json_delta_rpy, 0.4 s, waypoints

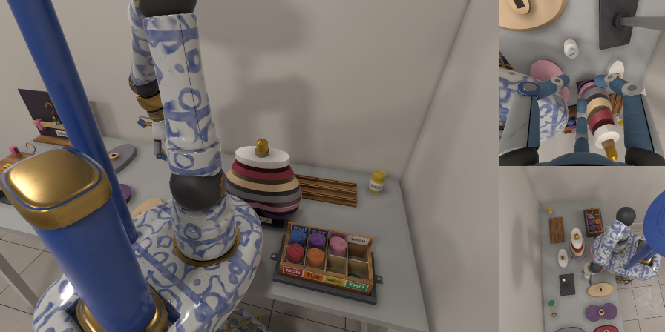R 211 264 234, 20 -7 -98, 94 -25 21, 43, tips 0 -30 147, 26 15 146, -26 15 146. Base. Camera -227 -375 740, 62 51 -60, 63 -78 -2

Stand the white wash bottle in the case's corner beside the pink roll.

{"arm": {"position": {"x": -6.3, "y": 5.5, "z": -103.1}, "rotation": {"roll": 0.9, "pitch": 0.7, "yaw": -5.5}, "thumb": {"thumb_x": 0.0, "thumb_y": 1.5, "thumb_z": 0.0}, "index": {"index_x": -0.9, "index_y": -0.9, "index_z": 0.0}, "middle": {"middle_x": 0.9, "middle_y": -0.4, "middle_z": 0.0}}, "base": {"forward": -0.2, "left": 0.1, "turn_left": 0.0}}
